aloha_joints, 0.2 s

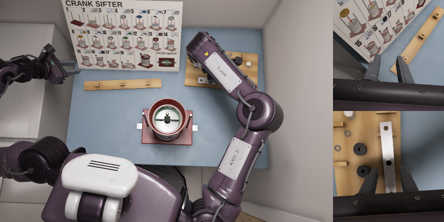R joints 107 9 -125 73 -77 13 42, 579 -145 67, 10 -30 -95, -95 -31 0, 40. L joints 125 118 -115 126 -69 7 -113, 401 378 125, 52 -36 -78, -57 -82 1, 29. Torso joints 721. Base. Camera 135 -96 1109, 22 9 -97, 35 -94 0
[2.186, 2.060, -2.013, 2.196, -1.196, 0.114, -1.968, 0.27, 1.873, 0.156, -2.185, 1.270, -1.338, 0.219, 0.736, 0.36, 0.721, 0.000, 0.000, 0.000]

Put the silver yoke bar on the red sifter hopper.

[2.186, 2.059, -2.014, 2.195, -1.196, 0.114, -1.968, 0.27, 1.833, 0.179, -2.196, 1.252, -1.298, 0.206, 0.715, 0.36, 0.721, 0.000, 0.000, 0.000]
